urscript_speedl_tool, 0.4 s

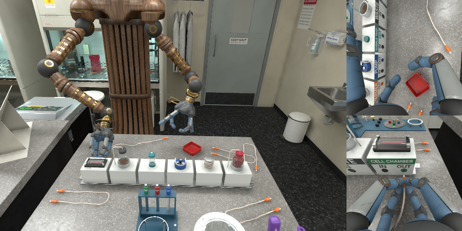R -410 765 923, -2 58 -82, -70 57 43, 5, tips 0 -13 179, 13 0 179, 1 12 180, -12 -1 179. L 31 652 1045, -38 86 -35, -66 2 75, 35, tips 0 27 163, 146 0 157, 0 -28 162, -146 0 157. Base. Camera 812, 1 47 88, 100 -2 0

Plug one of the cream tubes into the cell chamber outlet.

speedl(in_tool([0.004, -0.003, 0.009, 0.05, 0.04, 0.01]), a=5) # right
rq_move(255) # right
set_thumb([0.000, 0.000, 0.000]) # right
set_index([0.000, 0.000, 0.000]) # right
set_middle([0.000, 0.000, 0.000]) # right
set_ring([0.000, 0.000, 0.000]) # right
speedl(in_tool([0.000, 0.000, 0.000, 0.00, 0.00, 0.00]), a=5) # left
rq_move(209) # left
set_thumb([0.000, 0.000, 0.000]) # left
set_index([0.000, 0.000, 0.000]) # left
set_middle([0.000, 0.000, 0.000]) # left
set_ring([0.000, 0.000, 0.000]) # left
set_base([0.000, 0.000, 0.000])
